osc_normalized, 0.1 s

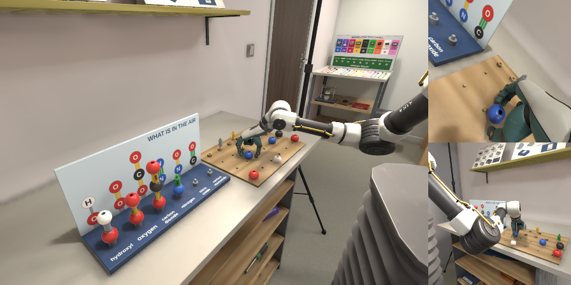R 474 -436 34, 0 0 -100, 100 -9 0, 48, tips 15 15 124, 24 78 125, 6 78 125, -10 40 66, -21 39 59. Base. Camera 338 391 520, 29 -84 -46, -95 -32 -2

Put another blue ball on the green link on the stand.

[0.000, 0.000, 0.000, 0.000, 0.000, 0.000, 0.44, 0.000, 0.037, 0.000, 0.000, -0.034, 0.000, 0.000, -0.037, 0.000, 0.000, 0.000, 0.000, 0.000, 0.000, 0.000, 0.000, 0.000, 0.000]
